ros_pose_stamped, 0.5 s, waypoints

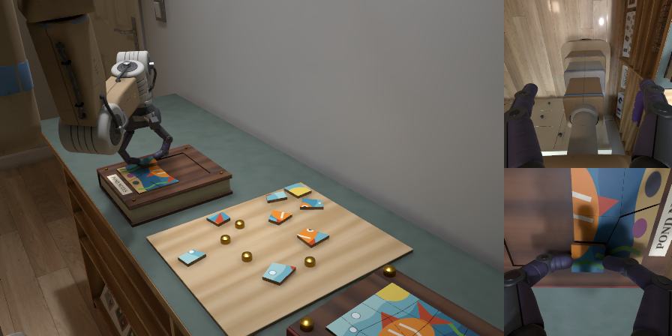R 302 -482 61, 0 0 -100, 2 100 0, 33, tips 0 -25 130, 0 24 130. L 282 -31 330, 0 0 -100, 0 -100 0, 126, tips 0 75 146, 0 -74 147. Base. Camera -726 -132 551, 76 -48 -44, -55 -84 -3
right_pose: {position: {x: 0.3023, y: -0.4816, z: 0.0610}, orientation: {x: -0.010, y: -1.000, z: -0.001, w: 0.001}}
right_gripper: {position: 0.0332}
right_thumb: {thumb_x: 0.0000, thumb_y: -0.0254, thumb_z: 0.1301}
right_index: {index_x: 0.0000, index_y: 0.0244, index_z: 0.1304}
left_pose: {position: {x: 0.2824, y: -0.0306, z: 0.3297}, orientation: {x: -1.000, y: 0.000, z: 0.001, w: 0.001}}
left_gripper: {position: 0.1261}
left_thumb: {thumb_x: 0.0000, thumb_y: 0.0746, thumb_z: 0.1460}
left_index: {index_x: 0.0000, index_y: -0.0740, index_z: 0.1466}
base: {forward: 0.0000, left: 0.0000, turn_left: 0.000}

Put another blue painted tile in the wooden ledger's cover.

right_pose: {position: {x: 0.3022, y: -0.4795, z: 0.0551}, orientation: {x: -0.011, y: -1.000, z: -0.001, w: 0.001}}
right_gripper: {position: 0.0185}
right_thumb: {thumb_x: 0.0000, thumb_y: -0.0159, thumb_z: 0.1256}
right_index: {index_x: 0.0000, index_y: 0.0084, index_z: 0.1233}
left_pose: {position: {x: 0.2825, y: -0.0306, z: 0.3296}, orientation: {x: -1.000, y: 0.000, z: 0.001, w: 0.001}}
